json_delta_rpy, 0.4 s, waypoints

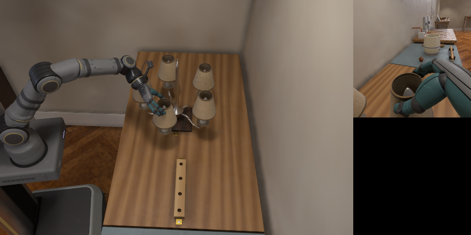R 626 51 255, 75 -13 -65, -16 -99 1, 63, tips 13 4 105, 17 80 107, 3 79 105. Base. Camera 563 -802 1165, 9 65 -76, 99 -13 1

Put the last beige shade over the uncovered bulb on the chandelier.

{"arm": {"position": {"x": -12.4, "y": 2.4, "z": 10.3}, "grip": 0.88, "thumb": {"thumb_x": 0.2, "thumb_y": -8.4, "thumb_z": -0.5}, "index": {"index_x": 0.0, "index_y": 5.4, "index_z": -1.1}, "middle": {"middle_x": 0.2, "middle_y": 6.6, "middle_z": 0.0}}, "base": {"forward": -0.1, "left": -0.1, "turn_left": 0.0}}
